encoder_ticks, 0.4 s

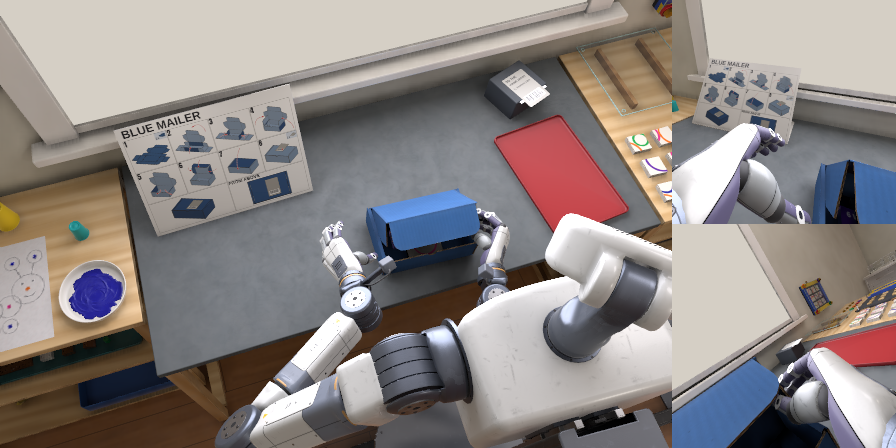R joints -5 21 -53 109 -80 -73 159, 455 -96 118, 92 31 -25, 37 -89 27, 0, tips 17 41 124, 22 58 126, 4 53 124, -12 51 120, -27 52 109. L joints -6 53 -38 134 -26 -57 123, 449 193 142, 55 -48 -68, -78 -59 -22, 92, tips 15 7 124, 21 -100 125, 4 -100 125, -13 -101 122, -27 -100 105. Torso joints 754. Base. Camera -97 369 1349, 44 -11 -89, -24 -97 0
1989,2282,1440,3286,1137,1223,3856,0,17,41,124,22,58,126,4,53,124,-12,51,120,-27,52,109,1977,2653,1620,3568,1752,1404,3444,92,15,7,124,21,-100,125,4,-100,125,-13,-101,122,-27,-100,105,754,0,0,2048

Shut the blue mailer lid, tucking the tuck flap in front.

1990,2285,1440,3286,1136,1226,3858,0,11,53,120,21,46,122,4,52,123,-12,51,120,-27,52,109,2189,2721,1560,3562,2079,1378,3186,92,15,7,124,21,-100,125,4,-100,125,-13,-101,121,-27,-100,105,753,0,0,2048
